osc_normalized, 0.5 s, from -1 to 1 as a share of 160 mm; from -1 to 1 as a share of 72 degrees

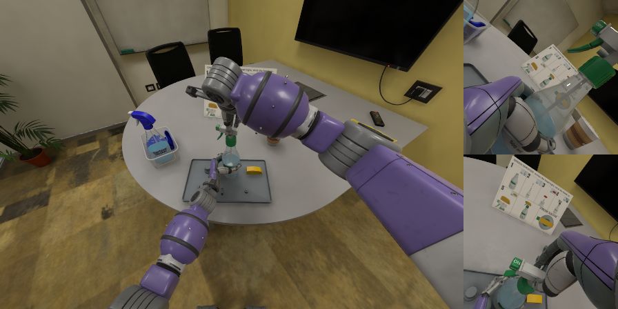R 574 2 253, -3 4 -100, 93 -37 -4, 12, tips 14 32 124, 24 58 125, 6 60 125, -10 43 56. L 577 -6 84, 55 -82 -14, -83 -56 0, 65, tips 15 -10 124, 20 -92 127, 4 -86 125, -13 -88 122. Base. Head 0 48. Camera 154 0 589, 67 0 -74, 0 -100 0

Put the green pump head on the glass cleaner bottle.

[0.001, -0.003, 0.000, -0.003, -0.002, -0.291, 1.00, 0.009, 0.000, 0.000, 0.000, 0.000, 0.000, -0.002, -0.005, -0.006, 0.000, 0.000, 0.000, 0.000, 0.000, 0.000, 0.000, 0.000, 0.000, -0.03, 0.000, 0.000, 0.000, 0.000, 0.000, 0.000, 0.000, 0.000, 0.000, 0.000, 0.000, 0.000, 0.000, 0.000, 0.000, 0.000, 0.000]
